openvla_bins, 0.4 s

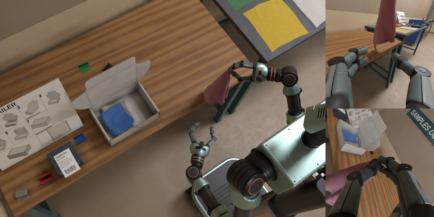R 299 -163 1530, -97 -12 22, 0 -88 -47, 0, tips 0 -4 146, 12 4 148, -12 4 147. L 194 90 1662, 24 -86 46, 97 25 -4, 50, tips 0 34 145, 12 -33 146, -12 -33 147. Base. Camera 2476, 6 -37 -93

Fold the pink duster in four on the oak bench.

129 128 127 78 125 136 1 128 128 128 128 128 128 128 128 128 128 128 128 128 128 128 101 128 128 128 128 128 128 128 128 128 128 128 128
